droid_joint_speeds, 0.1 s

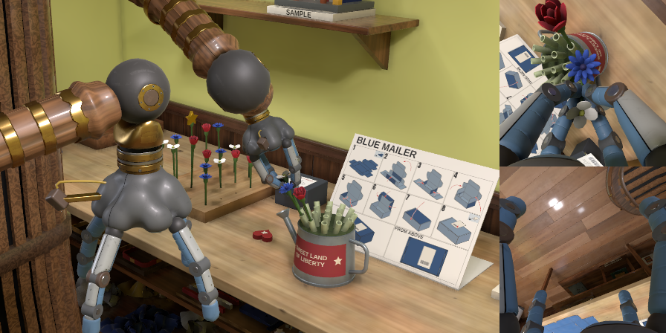R joints 66 61 -97 130 63 -103 -27, 497 -234 327, 0 0 -100, 0 100 0, 195, tips 0 -110 179, 109 0 179, 0 109 179, -109 0 179. L joints -26 67 133 137 -18 -91 -53, 378 475 217, 43 11 -90, -26 -94 -24, 0, tips 0 9 178, 10 -1 179, 0 -11 178, -9 0 179. Torso joints 581. Camera 1037 -911 816, -46 82 -34, 87 49 2

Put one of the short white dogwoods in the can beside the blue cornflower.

[0.00, 0.00, 0.00, 0.00, 0.00, 0.00, 0.00, 0.00, 0.000, 0.000, 0.000, 0.000, 0.000, 0.000, 0.000, 0.000, 0.000, 0.000, 0.000, 0.000, 0.01, -0.02, 0.02, -0.09, 0.02, 0.06, 0.02, 1.00, 0.000, 0.000, 0.000, 0.000, 0.000, 0.000, 0.000, 0.000, 0.000, 0.000, 0.000, 0.000, 0.000]
